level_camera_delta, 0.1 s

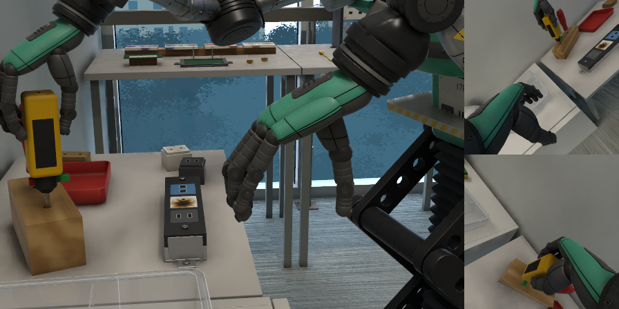R -247 211 793, -1 100 0, -90 0 -43, 38, tips 16 19 125, 21 71 125, 4 71 125, -12 70 122, -28 69 109. L 58 233 583, 0 100 0, 100 0 -8, 80, tips 15 1 125, 21 -94 126, 4 -94 126, -12 -95 122, -28 -96 107. Base. Camera 394, 0 30 95, 100 1 0

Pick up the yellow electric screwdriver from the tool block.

R500500500500500500484t503541485i500479493m500489496r500494498l500500500 L500500500500500500501t500500500i500500500m500499500r500500500l500500501 B500500500
